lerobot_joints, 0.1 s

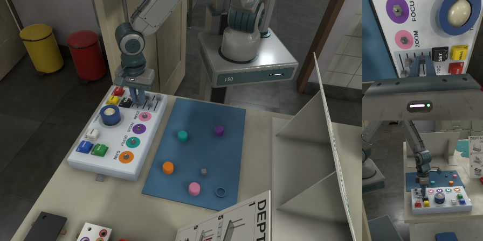R joints 35 34 -32 107 25 45 -58, 303 -424 52, 0 0 -100, -39 -92 0, 13. Torso joints 476. Camera 959 -401 645, -67 12 -73, 17 99 1
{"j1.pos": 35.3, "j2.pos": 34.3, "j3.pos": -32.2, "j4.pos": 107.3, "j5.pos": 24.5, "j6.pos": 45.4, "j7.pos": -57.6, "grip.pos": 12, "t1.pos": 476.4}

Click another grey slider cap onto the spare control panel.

{"j1.pos": 35.3, "j2.pos": 34.2, "j3.pos": -32.2, "j4.pos": 107.3, "j5.pos": 24.5, "j6.pos": 45.5, "j7.pos": -57.5, "grip.pos": 26, "t1.pos": 476.6}
